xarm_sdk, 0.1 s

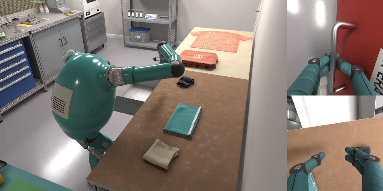R 479 -273 963, 20 4 -98, 96 17 21, 50, tips 0 -34 146, 12 33 146, -12 33 147. L 450 212 692, 11 -38 -92, 26 -88 39, 0, tips 0 -1 142, 12 3 143, -12 1 143. Base. Camera -775 -1134 1738, 64 55 -53, 64 -77 -3
right.set_servo_cartesian([479.3, -272.9, 963.0, 168.1, 0.0, 99.7])
right.set_gripper_position(334)
right.move_thumb(0.0, -33.9, 145.6)
right.move_index(11.5, 32.9, 146.5)
right.move_middle(-11.5, 32.8, 146.7)
left.set_servo_cartesian([449.7, 211.7, 691.7, 157.0, 0.1, 16.5])
left.set_gripper_position(0)
left.move_thumb(0.0, -1.4, 142.3)
left.move_index(11.5, 2.8, 142.8)
left.move_middle(-11.5, 0.8, 142.9)
base.move(0.0, 0.0, 0.0)

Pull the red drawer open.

right.set_servo_cartesian([479.4, -272.7, 963.1, 168.1, 0.1, 99.7])
right.set_gripper_position(338)
right.move_thumb(0.0, -34.0, 145.6)
right.move_index(11.5, 33.5, 146.4)
right.move_middle(-11.5, 33.3, 146.6)
left.set_servo_cartesian([445.1, 228.3, 690.7, 157.1, 0.3, 16.5])
left.move_thumb(0.0, -26.1, 122.6)
left.move_index(11.5, 20.6, 132.0)
left.move_middle(-11.5, 17.5, 132.7)
